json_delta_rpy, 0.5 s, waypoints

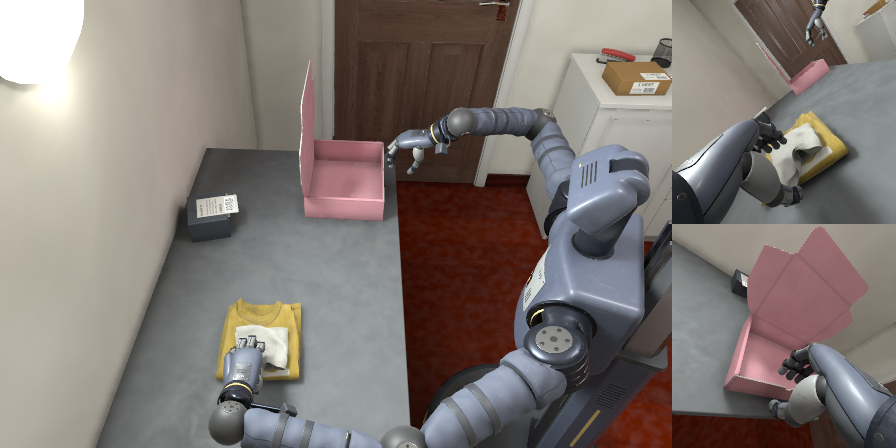R 524 -287 965, 17 0 -98, 98 1 17, 39, tips 15 20 124, 21 74 125, 4 74 125, -13 75 122, -28 76 109. L 630 378 860, 17 -41 -90, -33 83 -45, 67, tips 15 -6 125, 21 -88 126, 4 -88 125, -12 -88 122, -28 -89 109. Base. Camera 255 853 1879, 27 -66 -70, -92 -39 1

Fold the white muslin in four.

{"right": {"position": {"x": 0.1, "y": 0.1, "z": -0.2}, "thumb": {"thumb_x": 0.1, "thumb_y": 0.0, "thumb_z": 0.0}, "index": {"index_x": -0.1, "index_y": -0.8, "index_z": 0.0}, "middle": {"middle_x": 0.1, "middle_y": -0.8, "middle_z": -0.1}, "ring": {"ring_x": 0.0, "ring_y": -0.2, "ring_z": 0.0}, "little": {"little_x": 0.1, "little_y": 0.2, "little_z": 0.0}}, "left": {"position": {"x": 13.2, "y": 10.9, "z": -20.1}, "rotation": {"roll": -8.8, "pitch": -3.3, "yaw": 2.6}, "grip": 0.70, "thumb": {"thumb_x": 0.1, "thumb_y": 0.4, "thumb_z": 0.0}, "index": {"index_x": 0.0, "index_y": 0.4, "index_z": 0.2}, "middle": {"middle_x": -0.5, "middle_y": 0.6, "middle_z": 0.0}, "ring": {"ring_x": 0.0, "ring_y": -0.1, "ring_z": 0.0}, "little": {"little_x": -0.3, "little_y": -1.0, "little_z": 0.2}}}
